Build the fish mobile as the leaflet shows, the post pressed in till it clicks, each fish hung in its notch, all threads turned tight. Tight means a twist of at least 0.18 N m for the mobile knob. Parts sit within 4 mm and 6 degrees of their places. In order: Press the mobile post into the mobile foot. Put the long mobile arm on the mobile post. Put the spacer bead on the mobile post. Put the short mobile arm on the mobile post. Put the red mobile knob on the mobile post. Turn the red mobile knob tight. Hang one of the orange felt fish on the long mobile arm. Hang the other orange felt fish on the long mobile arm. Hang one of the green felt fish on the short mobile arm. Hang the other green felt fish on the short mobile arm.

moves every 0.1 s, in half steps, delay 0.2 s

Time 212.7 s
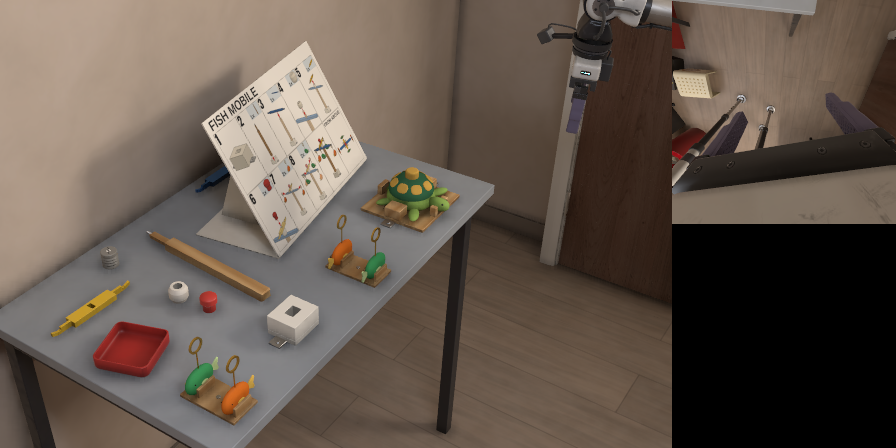C534 R610695630494600503527498596110e700652605

hold
R500494500
R500480500e500482500
R500462500e500464500
R500452500e500452500
R500452500e500452500
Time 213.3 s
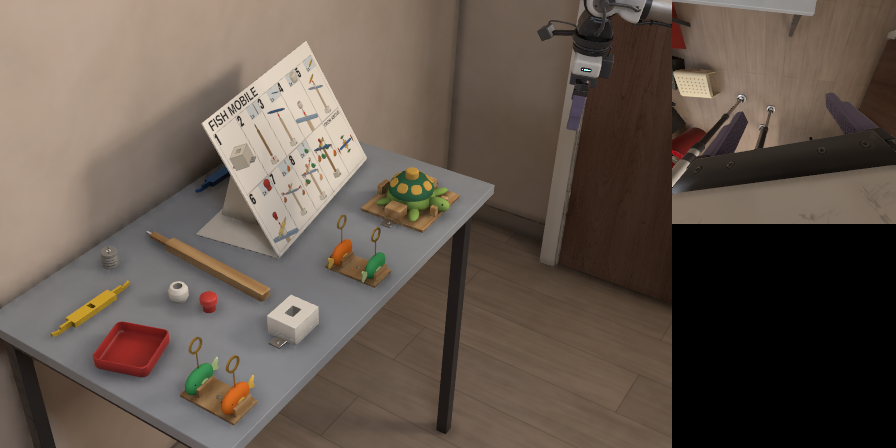C534 R610691630494600503527498596110e700648605

R500460500e500456500
R500476500e502472501
hold
hold
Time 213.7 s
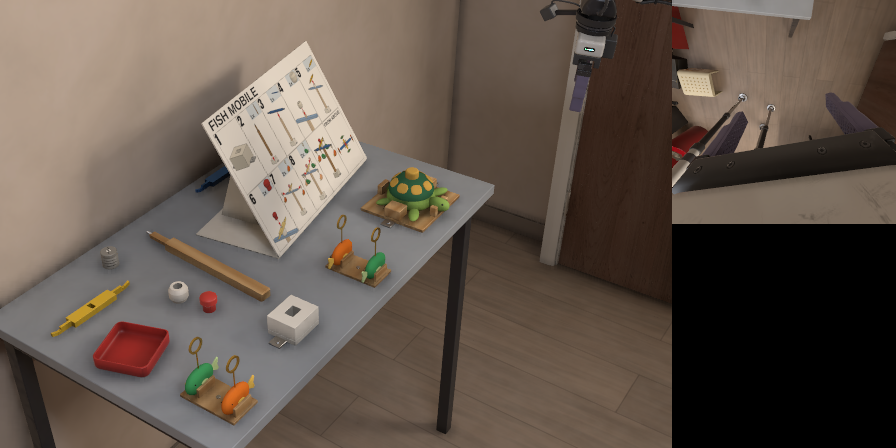C534 R610683630494600503527498596110e700640605

hold
hold
hold
B500500501
B503498506
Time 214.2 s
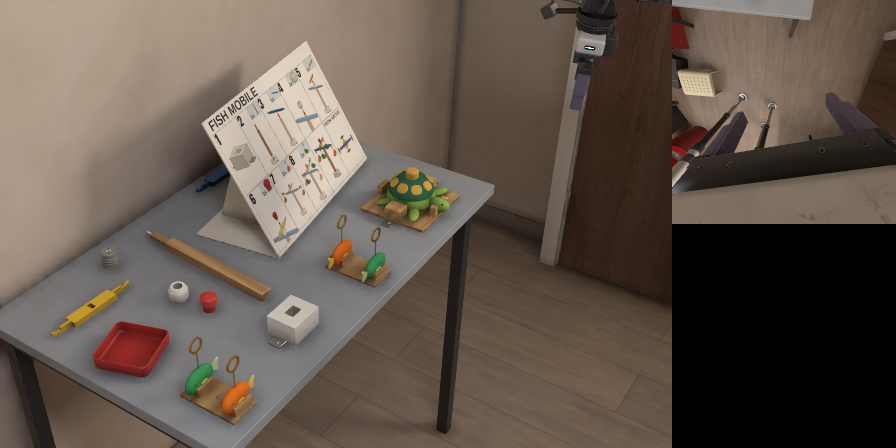C534 R610683630494600503527498596110e701640605

B507495515
B513491527
B517488538
B522485548
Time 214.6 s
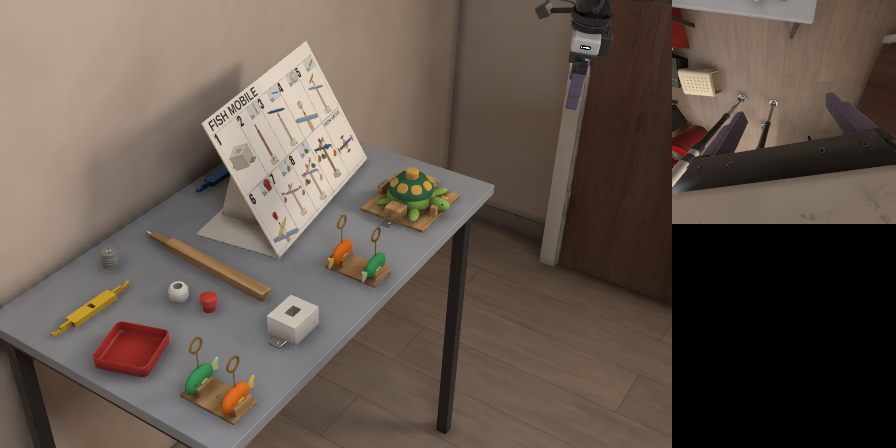C534 R605683630494600503523498597110e696640608

B527482556
B531480564
B534478571
B536477577
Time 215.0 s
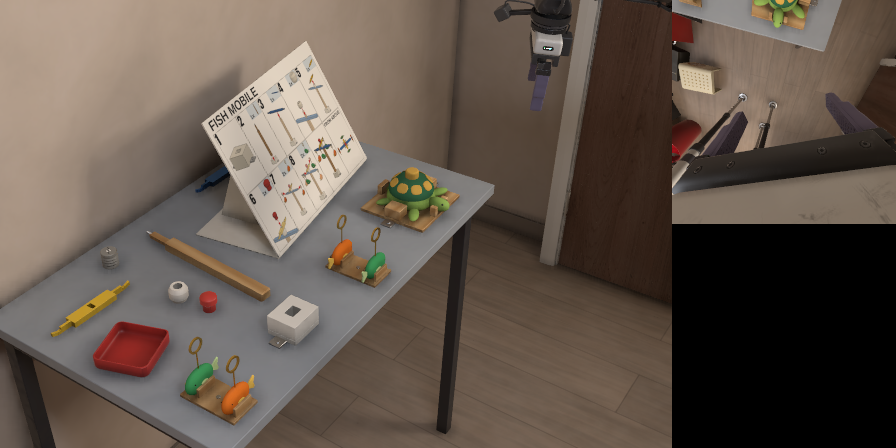C534 R583683629494600502509498600110e676640621

B538476581
B539476583
B540476583
B540476583
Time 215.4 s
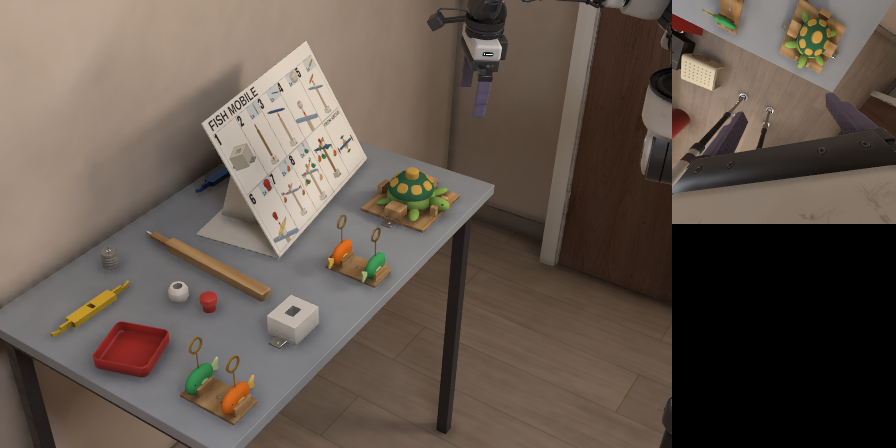C534 R552683620494600501486498599110e645640633

B539476581
B537477578
B534478572
B531480566
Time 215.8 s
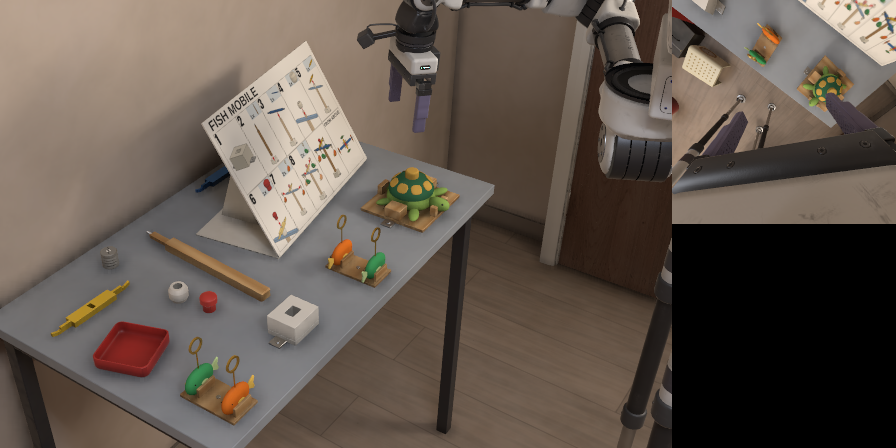C534 R523683605494600499464498593110e610640638

B527482558
B523485549
B518487539
B513491529
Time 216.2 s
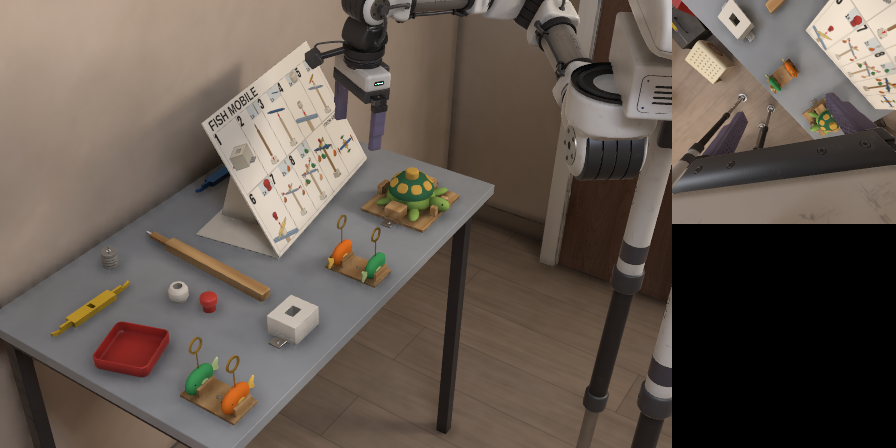C534 R504683589494600498449498586110e584640637

B508494518
B503498508
hold
hold
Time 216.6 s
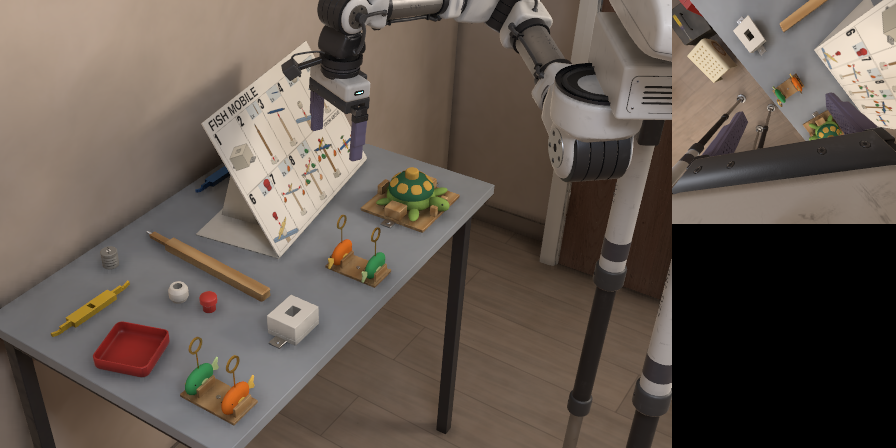C534 R498683583494600498444498583110e575640635

hold
hold
R482512490500496500460
R466524479498490499460
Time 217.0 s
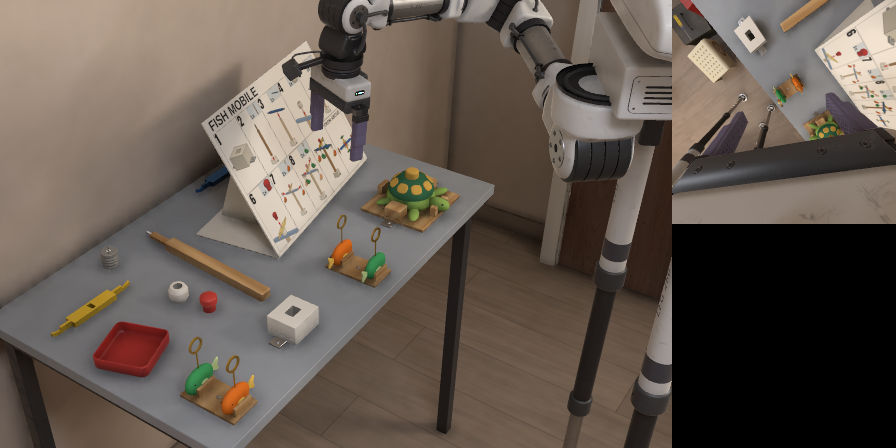C534 R498683583494600498444498583110e576640635

R453534472496478500460
R454536475495468502500
R457536479493462501460
R458536482493462501466
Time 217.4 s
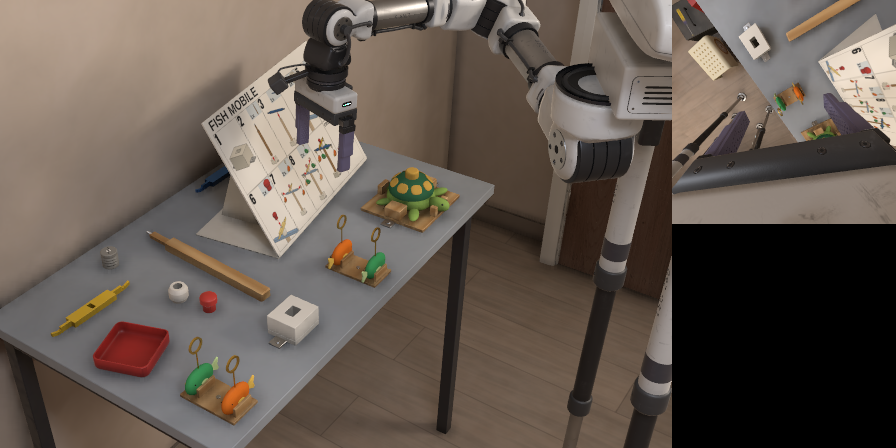C534 R490689578495600495433501575090e567644634

R457536483493462501500
R458538486493462501500
R458538489493460501500
R458538489493460501500
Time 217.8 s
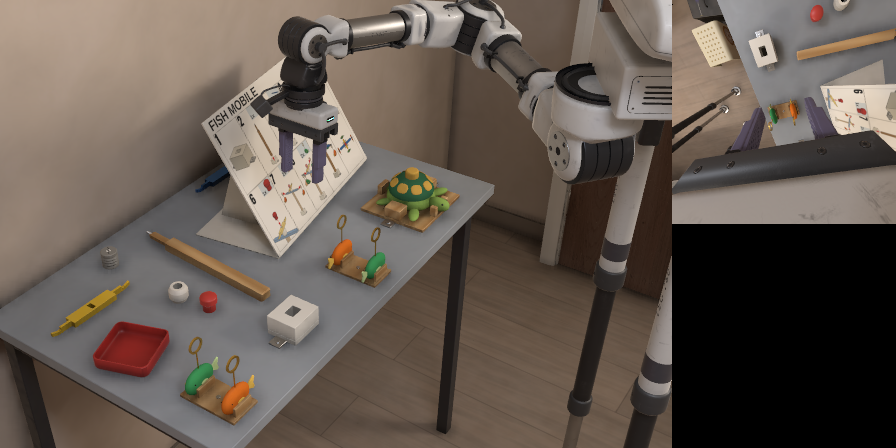C534 R482696575497599489416504554056e559651632

R459538491495460502500
R460540494493462501500
R461540497493462501500
R461542497493462501500
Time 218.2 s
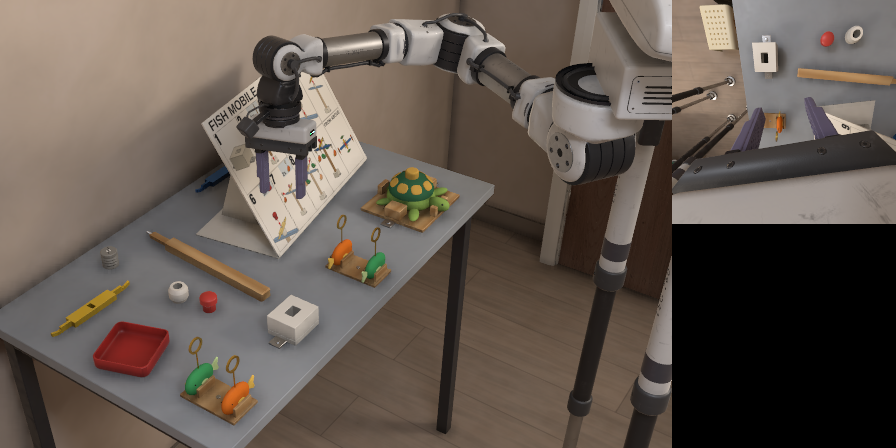C534 R474704573501599484404506528056e551658629

R461540497495460502500
R462542500493460501500
R463542505493462501500
R464542508493462501500
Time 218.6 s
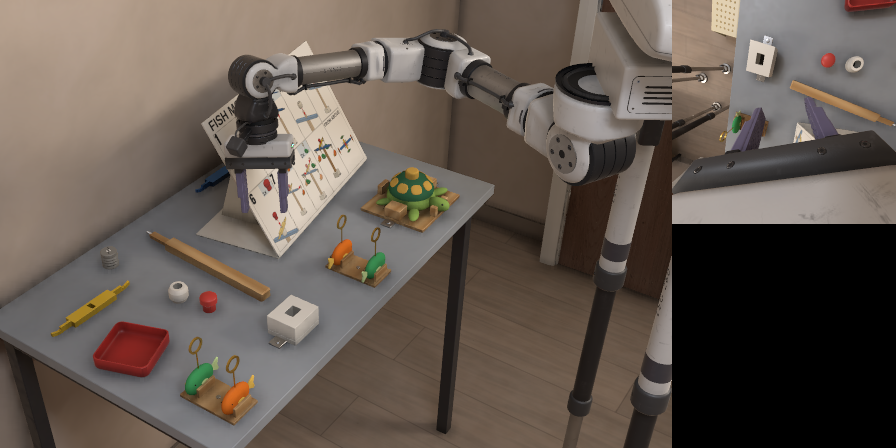C534 R466712572507598480400507501056e544664624

R463540509495460502500
R463542509493460501500
R464542512493462501500
R465542515493462501500
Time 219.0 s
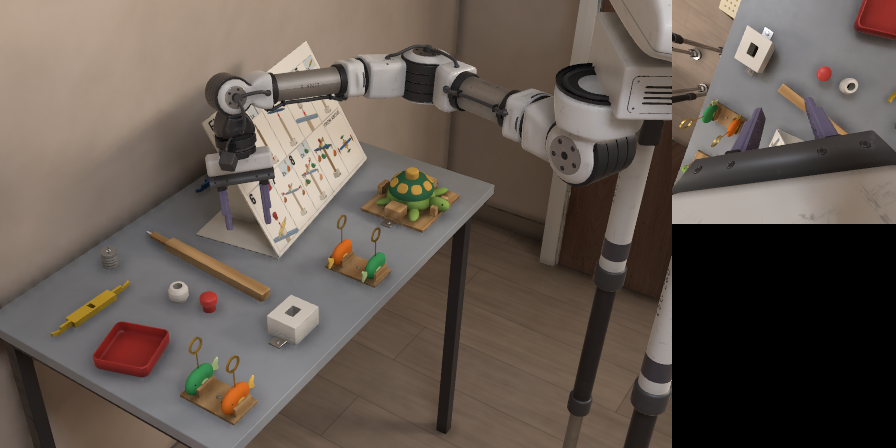C534 R459721574513597477404507473056e537669619

R467542519495460502500
R466540520495460502500
R467540523495462502500
R468540526493462501500
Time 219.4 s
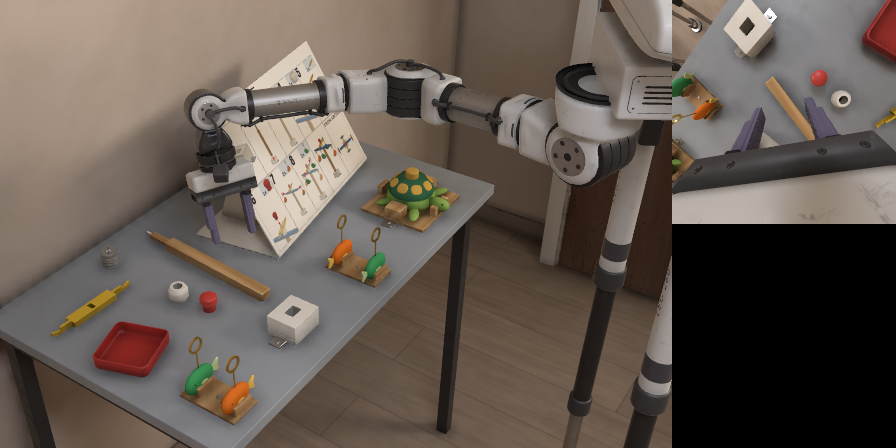C534 R452729577519595477415505448056e529673611

R471538528493464501500
R473536529495466502500
R476534532496472503500
R476534535497480501500
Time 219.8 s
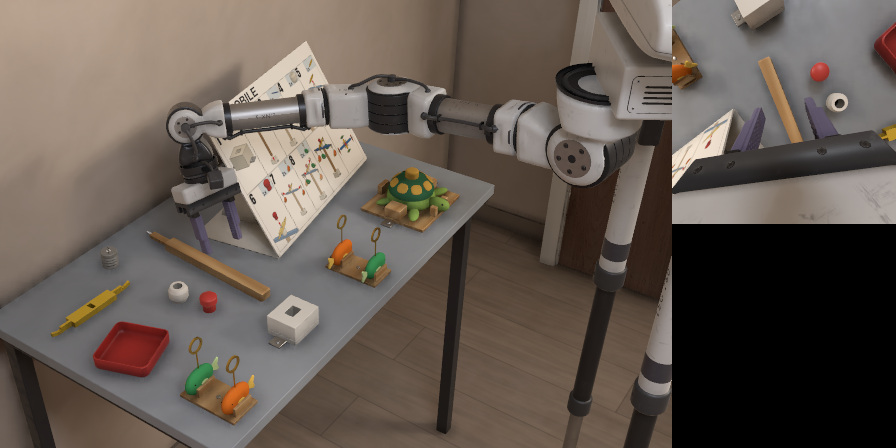C534 R446737583525594478430501428056e522675601

R484530530499490502500
R491526520
R496514512
R497504505
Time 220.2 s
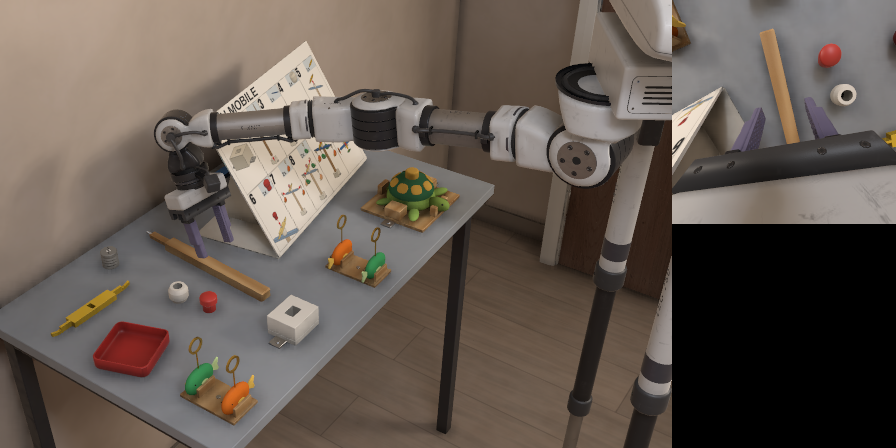C534 R443743588527594478437500422056e517677593

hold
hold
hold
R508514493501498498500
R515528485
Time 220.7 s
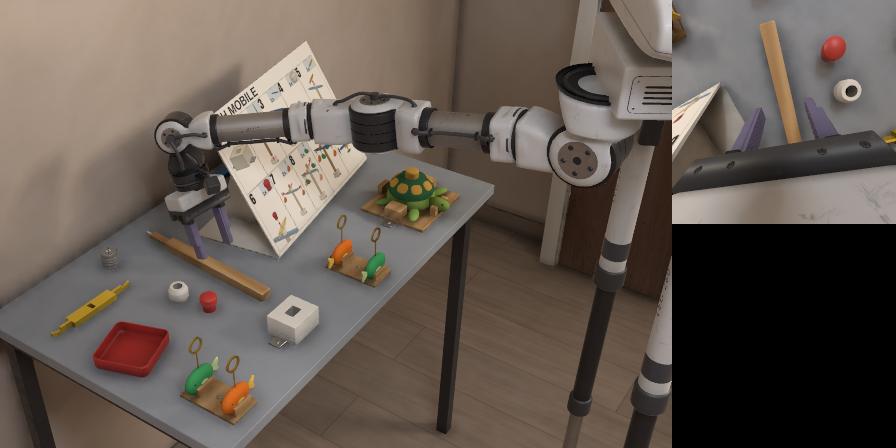C534 R442744589526594479437500422056e516677592

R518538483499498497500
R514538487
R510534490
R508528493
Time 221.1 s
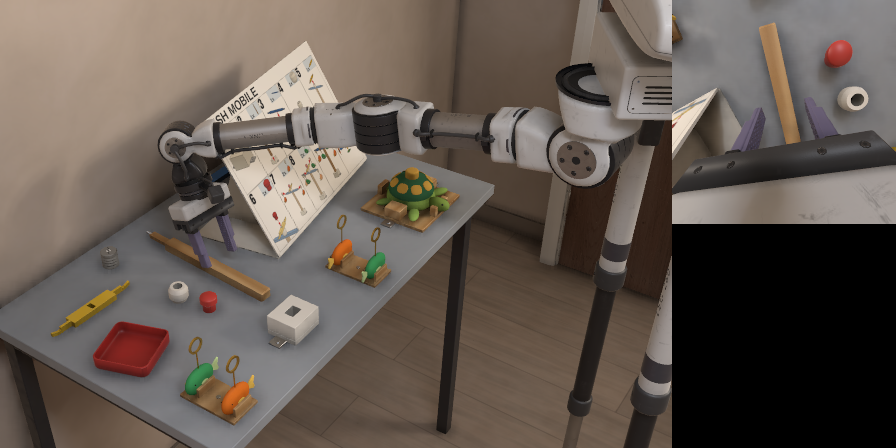C534 R445749586528594479438501421056e519680594

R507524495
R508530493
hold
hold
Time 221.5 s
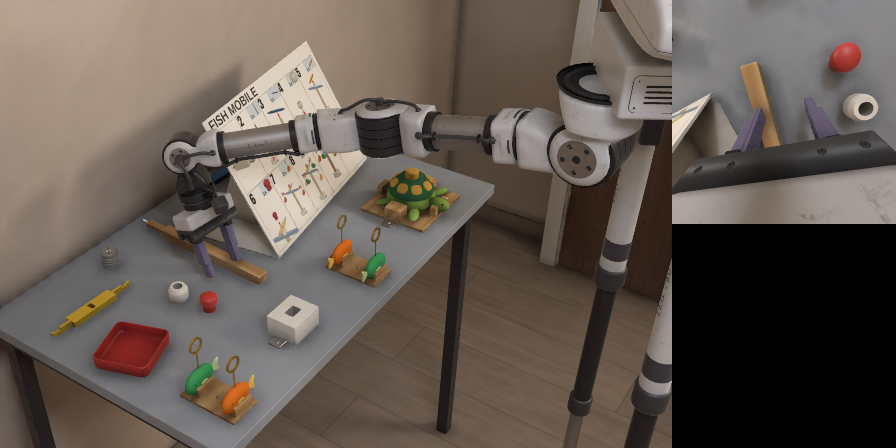C534 R446752586527594480438501421056e519681595

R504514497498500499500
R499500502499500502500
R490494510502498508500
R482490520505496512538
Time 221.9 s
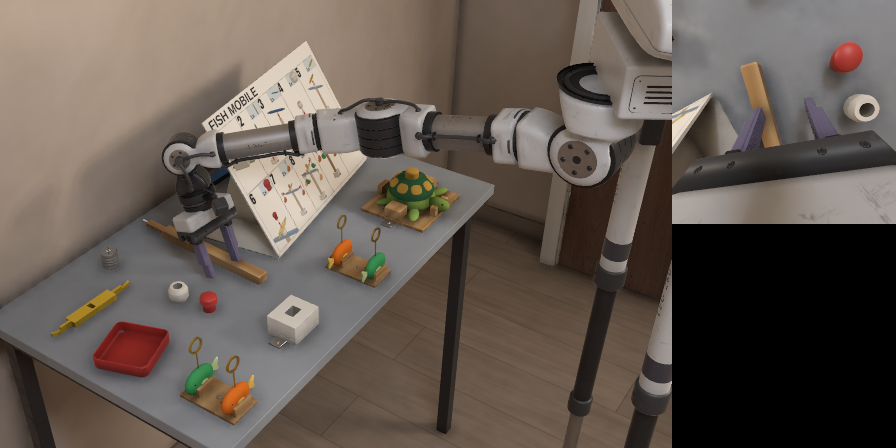C534 R446752585528594482439503421056e519681595

R487490516506496510500
hold
hold
hold
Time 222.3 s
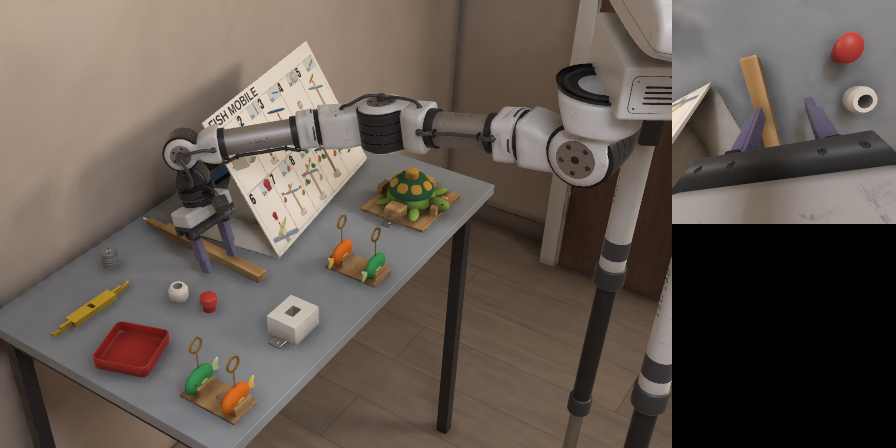C534 R444750588523596486441502420066e520680598

hold
R500502500
R503514499
R505526496
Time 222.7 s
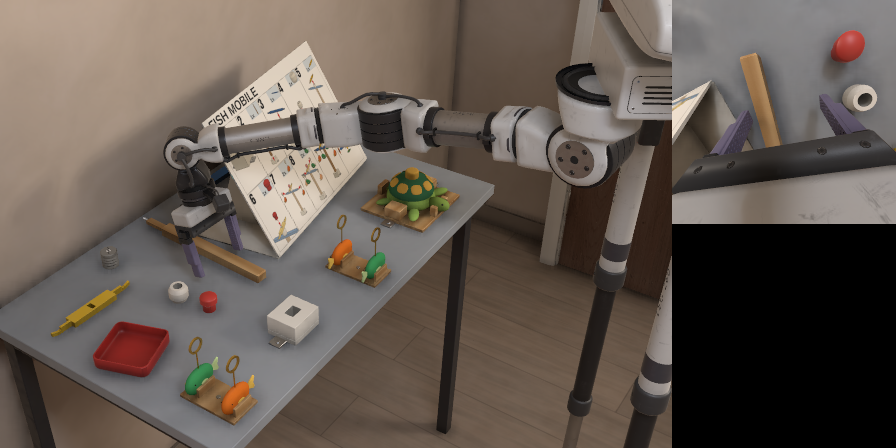C534 R444750588522596486441502420094e520680598

R506530494
R505524496
hold
hold
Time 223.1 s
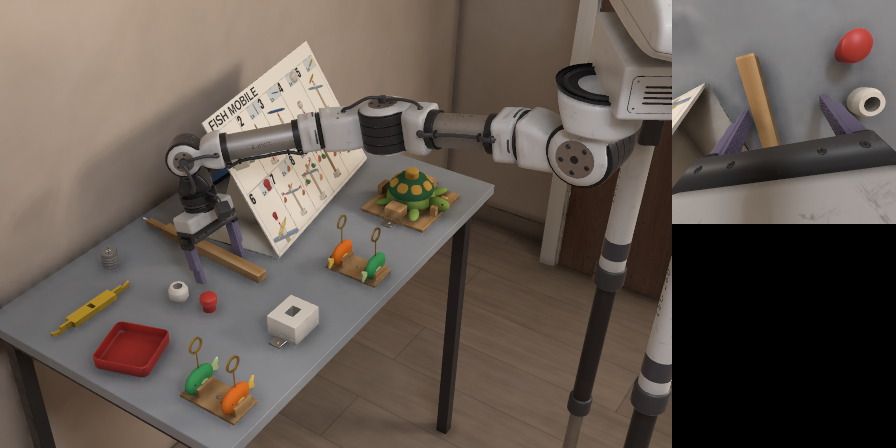C534 R444755587522596485441502420094e521682598

R500500500
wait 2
R500500500500500500460
R500500500500500500460
R500500500500500500460
hold
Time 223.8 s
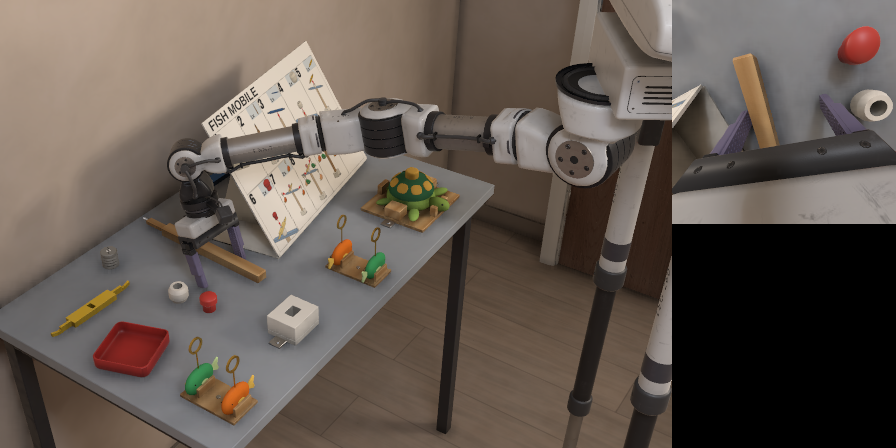C534 R445756587522596485441502420094e521682598

R500500500500500500460
R500500500500500500460
R500500500500500500460
R500500500500500500460
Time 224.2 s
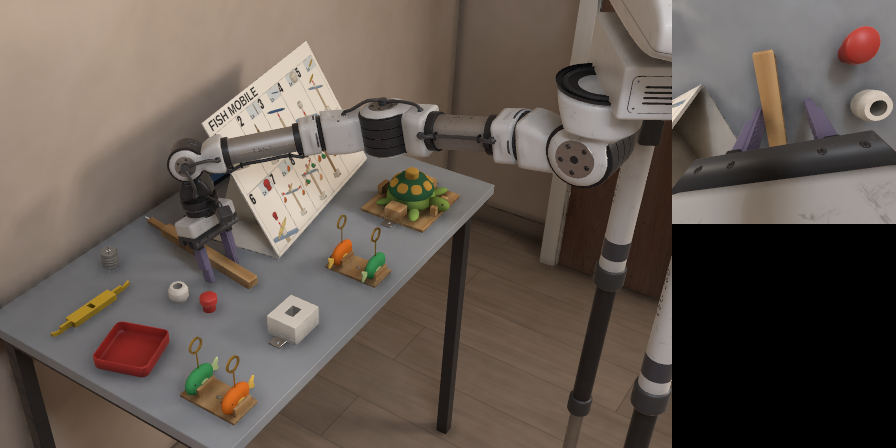C534 R445756587522596485441502420040e521682598

hold
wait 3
R500474500
R497448496
R486424476504500505500
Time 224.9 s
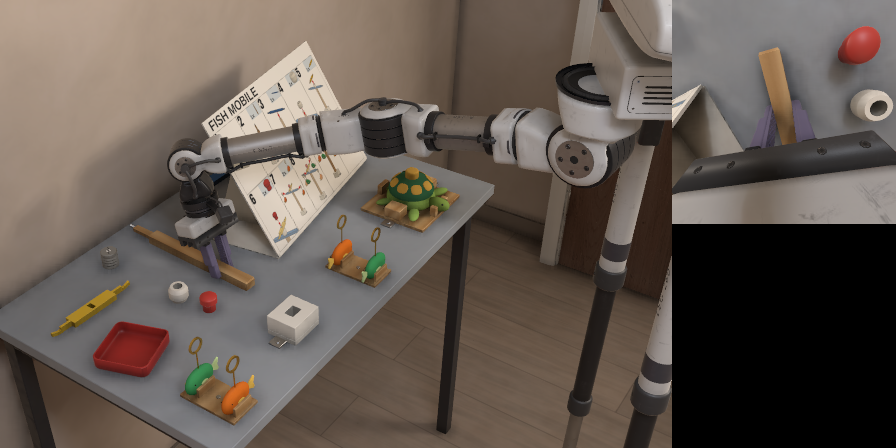C534 R445756587522596486441502420023e521682598

R474418452508500511500
R462424432514498521500
R458436423519498528500
R459446416523498533500
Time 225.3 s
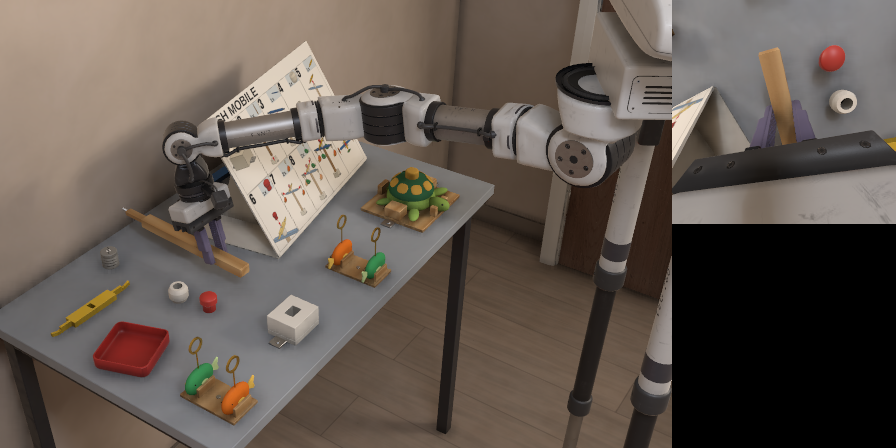C534 R441741581517598489440502420023e521674600

R461448413525498534500
R465448410525498534500
R469448410525498534500
R474450409523498533500e481466467
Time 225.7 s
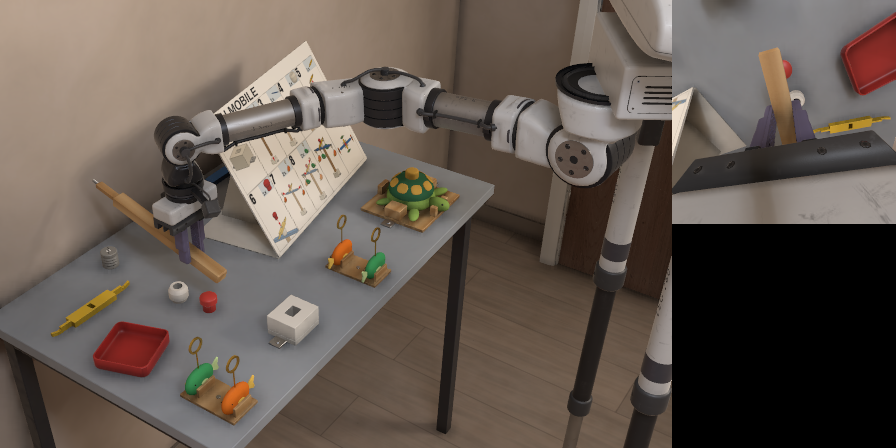C534 R433730564495600505441501419023e519666598

R480448407523498533500e480470462
R486448408525498534500
R495444409524498536500
R507446411525498534500
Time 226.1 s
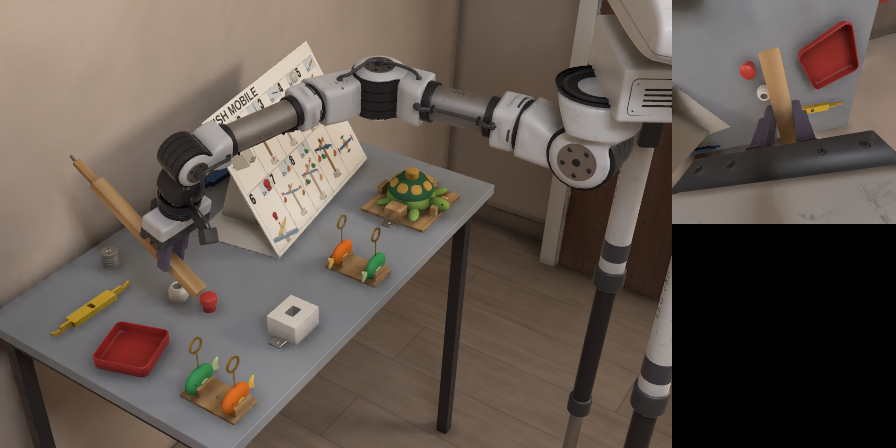C534 R428720546472594521442501418023e515658591

R518444412525500534500
R535446419525500534500
R553452428525498534500
R572462451526498532500
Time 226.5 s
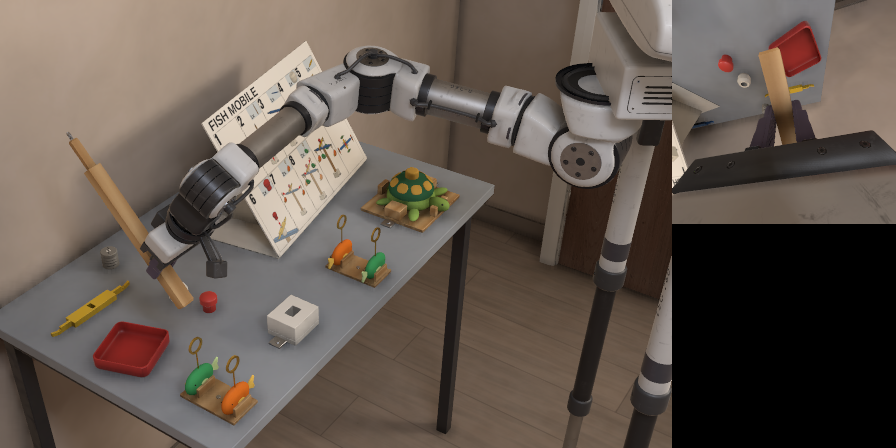C534 R431709528450579535443501418023e512650581

R589478475524498531500e501472485
R596498504524500531500e504486502
R597512527525500534500e505476498
R589526546526500532500e505470491
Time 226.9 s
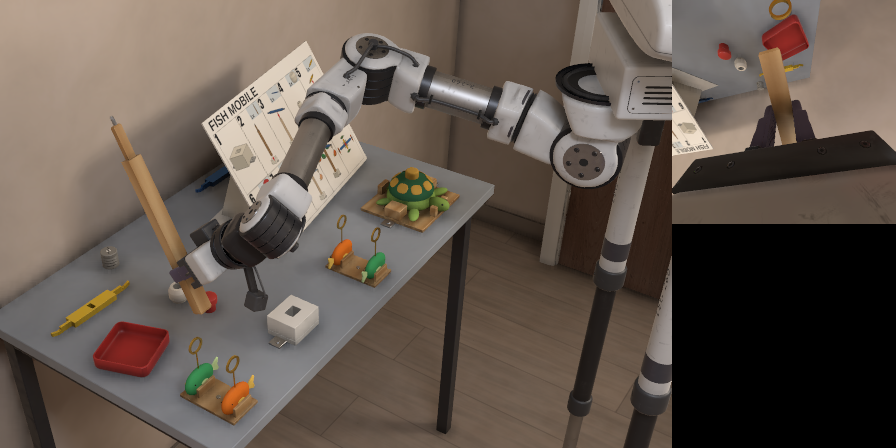C534 R446702519433559545444500417023e512644577

R582536558524500531500e502480488
R575548568521500525500e500488491
R572558573514500517500e499504497
R563562573507502508500
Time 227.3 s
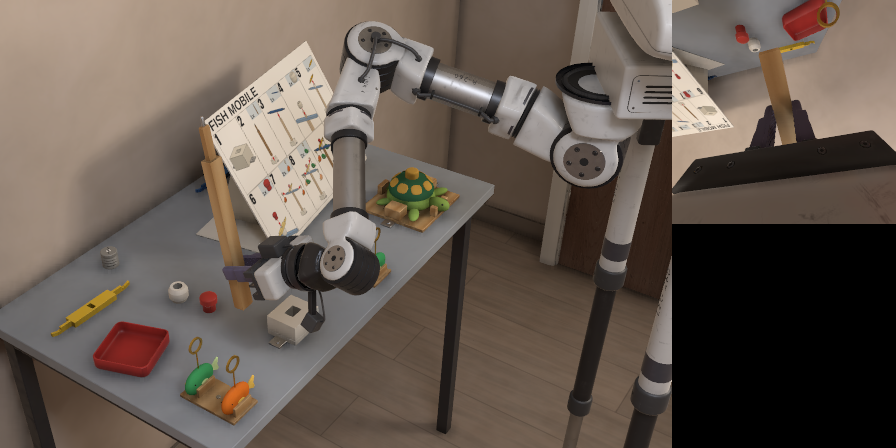C534 R463707529422534552445501417023e513640576

R553566570
R540560560e500516509
R531552548e498506495
R519538533
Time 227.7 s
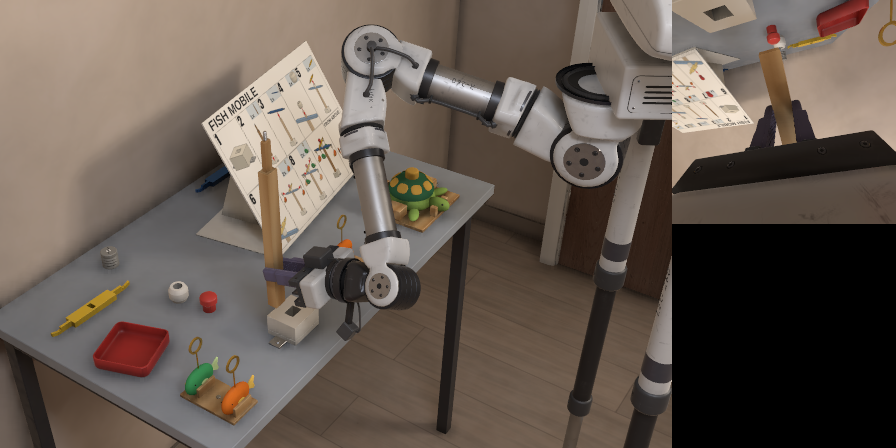C534 R475720543420527554445501417023e513643579

R511530522
R505516512
R502506505
hold
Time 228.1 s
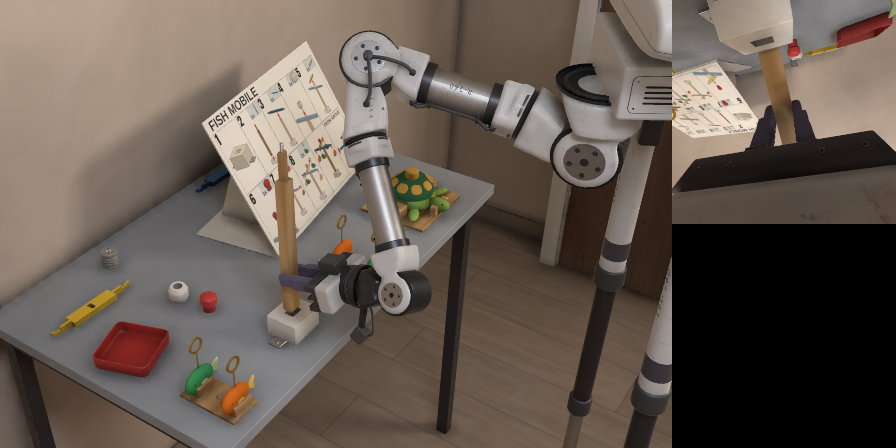C534 R479727549420527554444501417023e512645579

hold
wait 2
R502500501501500503500
hold
R502502501499498502500
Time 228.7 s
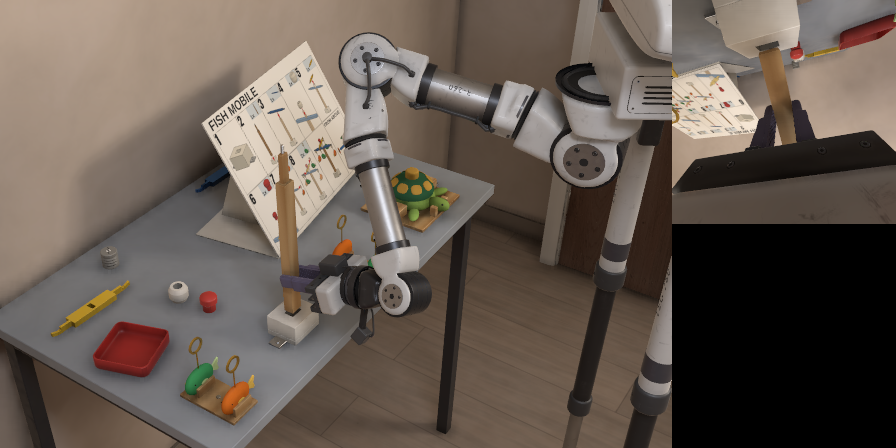C534 R479727549420527554444501417023e512645579

R502504501
R501506503
R500506500499500502500
R500508500
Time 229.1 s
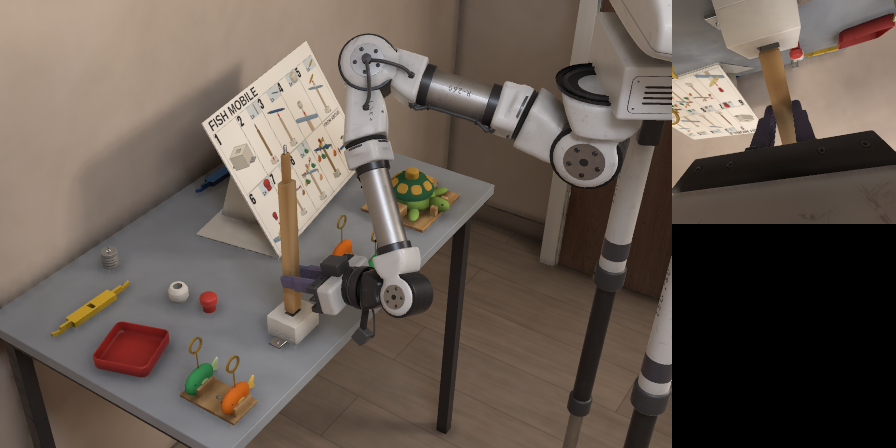C534 R479728550419526553445500416023e512646579

R500510500
R500510500
R500508500
hold
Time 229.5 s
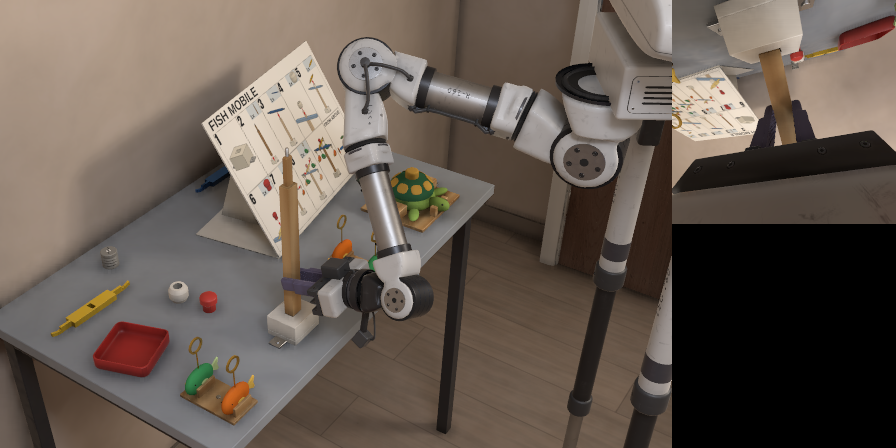C534 R479730550419526553445499416023e511647578

R500500500
hold
hold
R500508500
R500518500
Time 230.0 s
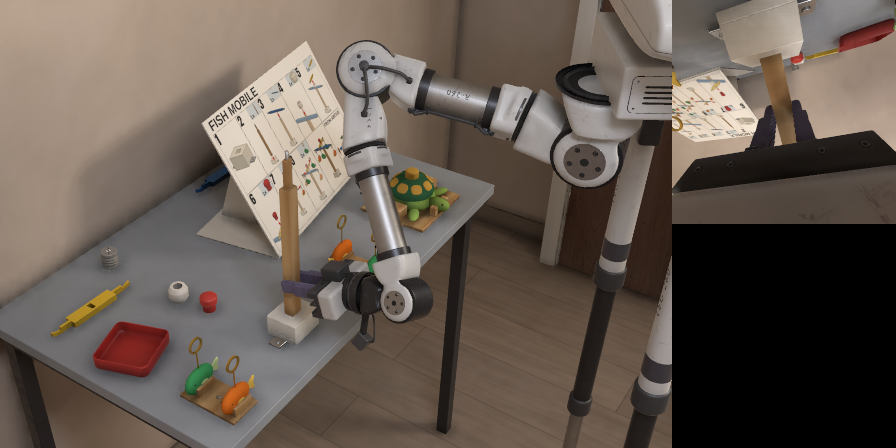C534 R479730550419526553445499416023e511648578

R500524500
R500522500
R498516499
R498514499
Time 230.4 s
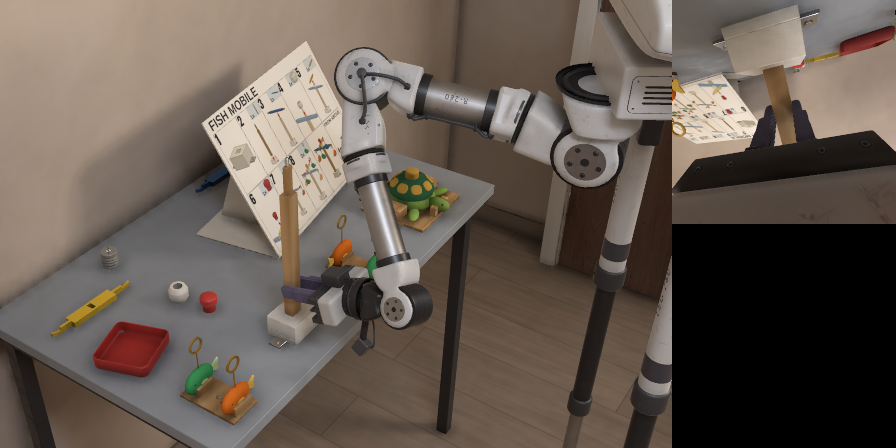C534 R479734550419526553445500416023e510651577

R500512500
R500512500
R500514500
R500518500
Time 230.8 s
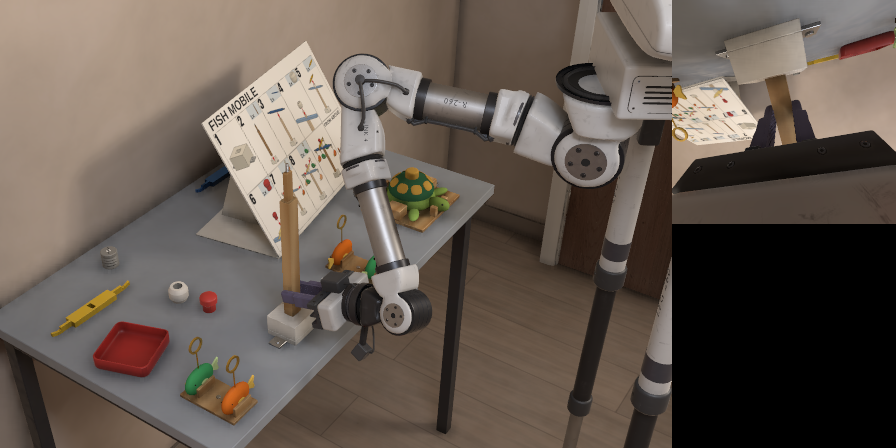C534 R479736550419525553445499416023e510653576

hold
hold
R500510500
R500502500
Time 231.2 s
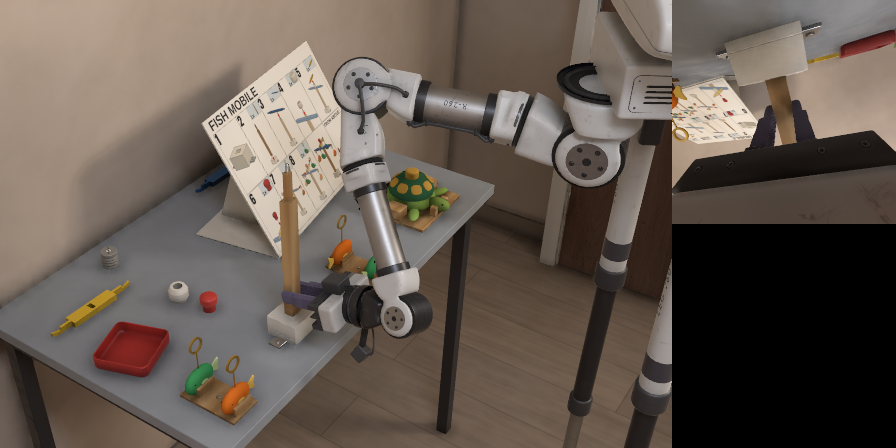C534 R479736550419524553445499417023e510654576

R500496500
R500492500
R500490500
hold
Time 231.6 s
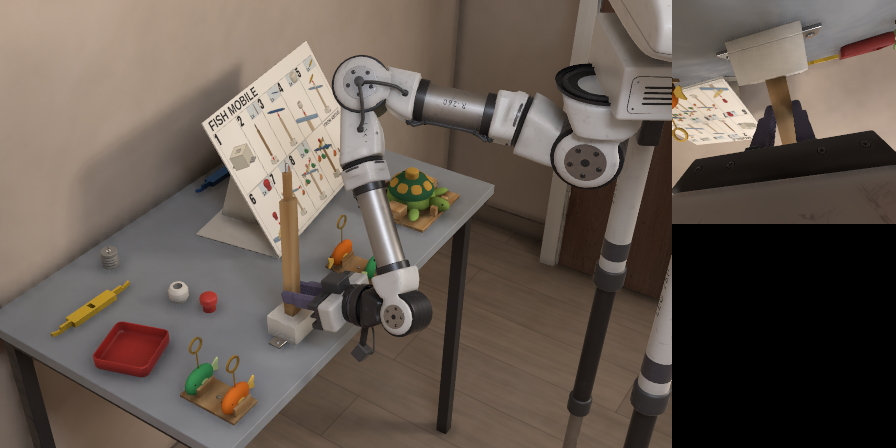C534 R479736550419526553445500416023e510652577

hold
R500494500
R500498500501500503519
hold
hold
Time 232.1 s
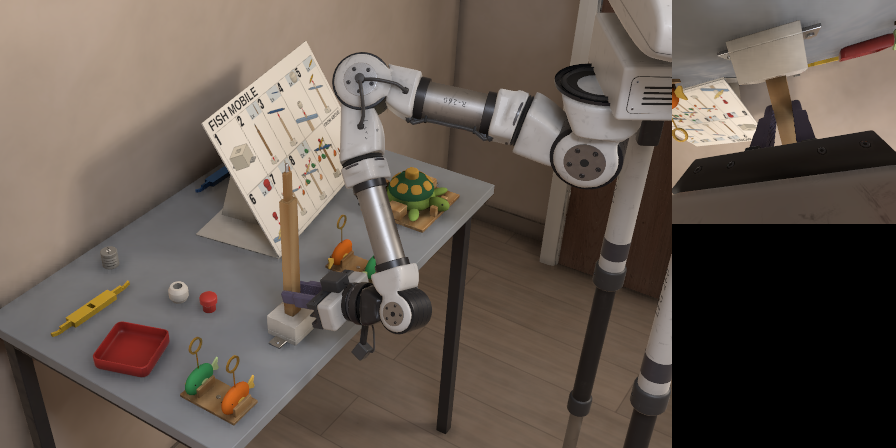C534 R479736550419527553445500416023e510652577

hold
R501504498
hold
hold
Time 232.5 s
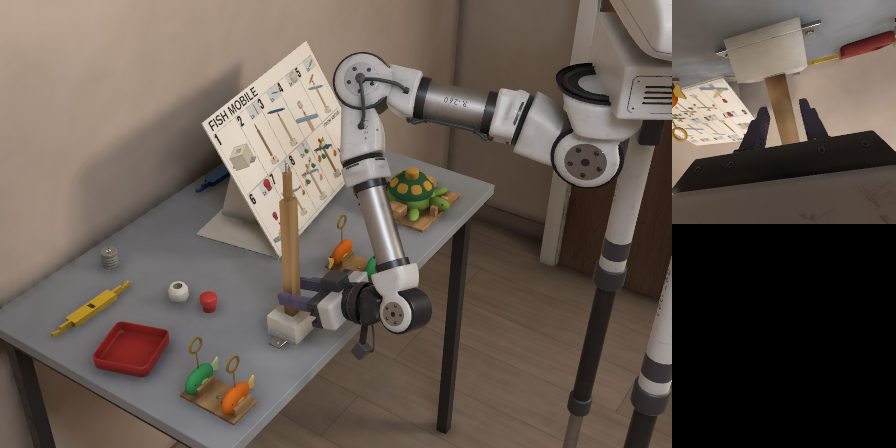C534 R479736550419526553445499416042e510652577

hold
R507478495
R515454490498500499524e508468514
R522446485488502493500
R527458483476506489500
